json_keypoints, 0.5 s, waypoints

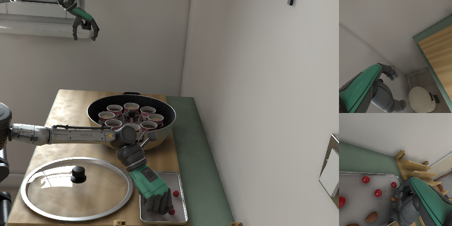R 507 -572 14, 3 -5 -100, 54 -84 5, 1, tips 18 34 106, 19 57 108, 6 44 68, -9 40 61, -21 39 55. L 505 415 214, 0 0 -100, -100 1 0, 62, tips 15 -8 125, 24 -86 126, 7 -85 125, -10 -41 66, -21 -39 59. Base. Camera 147 -1441 744, 36 83 -42, 93 -35 9
{"right": {"points": [503.8, -566.9, 133.7, 501.1, -563.5, 13.4, 512.6, -581.5, 14.5], "thumb": [17.8, 34.0, 106.0], "index": [18.9, 57.2, 108.3], "middle": [6.4, 43.6, 68.3], "ring": [-9.5, 40.1, 60.8], "little": [-20.7, 39.5, 55.5]}, "left": {"points": [504.6, 415.4, 334.4, 463.6, 415.7, 214.5, 545.4, 415.1, 214.4], "thumb": [15.3, -8.4, 124.7], "index": [23.9, -85.7, 125.7], "middle": [6.7, -84.9, 125.5], "ring": [-10.2, -40.7, 65.6], "little": [-21.3, -39.3, 59.2]}, "base": [0.0, 0.0, 0.000]}

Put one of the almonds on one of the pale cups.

{"right": {"points": [511.1, -518.3, 197.3, 508.8, -515.5, 77.0, 519.6, -532.3, 78.0], "thumb": [18.2, 37.2, 104.7], "index": [19.4, 53.4, 106.6], "middle": [6.4, 44.6, 64.8], "ring": [-10.4, 41.8, 57.1], "little": [-21.1, 40.5, 52.8]}, "left": {"points": [504.5, 415.4, 334.5, 463.1, 415.8, 214.5, 545.7, 415.2, 214.5], "thumb": [15.2, -8.7, 124.7], "index": [23.8, -85.8, 125.7], "middle": [6.6, -84.3, 125.5], "ring": [-10.3, -40.8, 64.9], "little": [-21.7, -39.2, 59.3]}, "base": [-0.3, -0.3, 0.000]}
